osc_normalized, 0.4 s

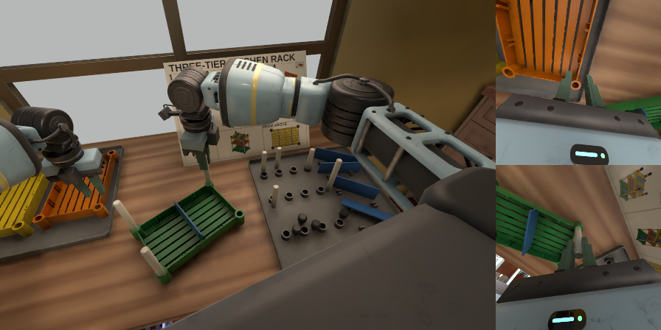R 540 -104 122, 0 0 -100, 84 -54 1, 14. L 608 184 73, 0 0 -100, -18 -98 0, 24. Base. Camera 102 -33 546, 64 -29 -71, -41 -91 0

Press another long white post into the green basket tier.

[-0.002, 0.009, 0.100, 0.000, 0.000, 0.000, 0.42, 0.000, 0.000, 0.000, 0.000, 0.000, 0.000, 0.56, 0.000, 0.000, 0.000]
